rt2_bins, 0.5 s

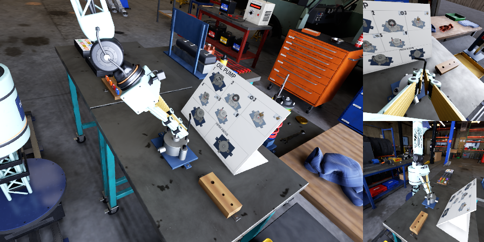R 589 -643 143, 58 -39 -71, -56 -83 0, 6. Base. Camera 197 -1081 631, 53 60 -61, 81 -56 16

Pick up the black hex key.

0 128 127 116 128 128 128 255 128 128 128
